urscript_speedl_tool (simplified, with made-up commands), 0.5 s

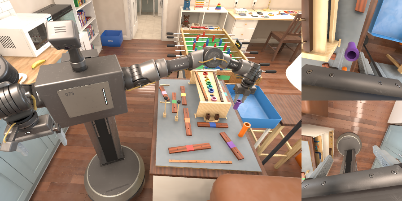R -357 485 306, 0 100 0, -95 0 -33, 110. L 575 718 791, 0 100 0, 100 0 -6, 36. Base. Camera 866, 0 67 74, 100 0 0

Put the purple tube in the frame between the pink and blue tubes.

right: speedl(in_tool([0.000, 0.000, 0.000, 0.00, 0.00, 0.00]), a=5)
right: rq_move(0)
left: speedl(in_tool([0.044, -0.126, -0.176, 0.00, 0.01, 0.00]), a=5)
left: rq_move(185)
set_base([0.000, 0.000, 0.000])
